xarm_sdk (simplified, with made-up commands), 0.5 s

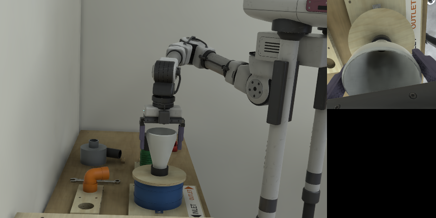R 431 275 192, -1 0 -100, -67 -74 0, 103. Base. Camera -445 1317 613, 63 -75 -22, -76 -65 6
arm.set_servo_cartesian([430.7, 275.0, 191.8, 179.9, 0.5, -42.1])
arm.set_gripper_position(796)
base.move(0.0, 0.0, 0.0)

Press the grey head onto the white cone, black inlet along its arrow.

arm.set_servo_cartesian([430.2, 274.9, 224.6, 180.0, 0.5, -42.1])
arm.set_gripper_position(850)
